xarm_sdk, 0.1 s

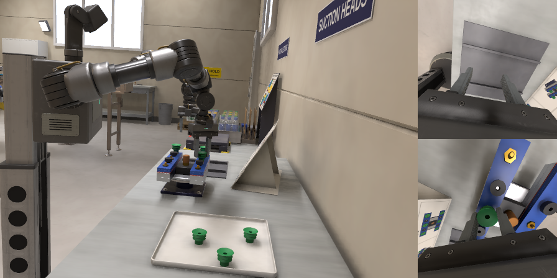R 539 -45 145, 0 0 -100, -94 -34 0, 38. L 529 390 167, 0 0 -100, 97 -25 0, 61. Base. Camera 328 -1397 450, 17 97 -18, 98 -16 7
right.set_servo_cartesian([538.7, -44.6, 145.0, -180.0, 0.1, -70.3])
right.set_gripper_position(291)
left.set_servo_cartesian([528.9, 390.4, 166.5, -179.7, 0.1, 75.8])
left.set_gripper_position(471)
base.move(0.0, 0.0, 0.0)

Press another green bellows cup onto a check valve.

right.set_servo_cartesian([538.9, -44.3, 148.8, -180.0, 0.1, -70.2])
right.set_gripper_position(399)
left.set_servo_cartesian([528.3, 390.5, 166.4, -179.8, 0.1, 75.8])
